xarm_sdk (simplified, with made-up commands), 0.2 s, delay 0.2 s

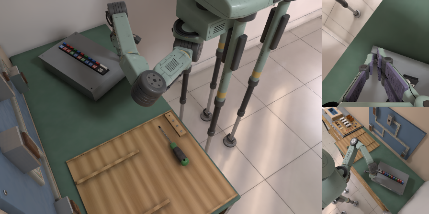R 451 -169 95, 0 0 -100, 78 63 0, 7. Base. Camera 792 679 923, -32 -51 -80, -84 54 -1
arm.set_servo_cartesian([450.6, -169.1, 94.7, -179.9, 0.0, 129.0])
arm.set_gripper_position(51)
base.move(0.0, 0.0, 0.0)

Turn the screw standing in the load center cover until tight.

arm.set_servo_cartesian([454.2, -167.6, 94.7, -180.2, 0.2, 97.3])
arm.set_gripper_position(0)
